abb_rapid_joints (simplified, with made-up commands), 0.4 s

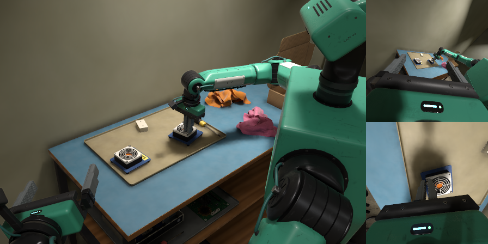R joints 38 69 -48 117 -111 90 -28, 479 -391 77, 4 -2 -100, 94 -34 4, 7. L joints 23 39 25 113 -64 85 -13, 499 350 415, 35 -93 -7, -88 -35 33, 110. Torso joints 645. Base. Camera 163 742 853, 24 -81 -53, -95 -32 5
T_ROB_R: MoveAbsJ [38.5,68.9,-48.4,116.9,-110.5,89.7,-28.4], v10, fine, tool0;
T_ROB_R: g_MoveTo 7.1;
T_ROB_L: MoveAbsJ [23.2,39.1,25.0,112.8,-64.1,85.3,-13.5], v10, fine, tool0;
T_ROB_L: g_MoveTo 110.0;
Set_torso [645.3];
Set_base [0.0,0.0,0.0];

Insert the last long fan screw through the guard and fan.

T_ROB_R: MoveAbsJ [37.6,68.6,-48.9,116.3,-111.5,88.6,-28.6], v30, fine, tool0;
T_ROB_R: g_MoveTo 0.0;
Set_base [-0.1,-0.2,0.0];
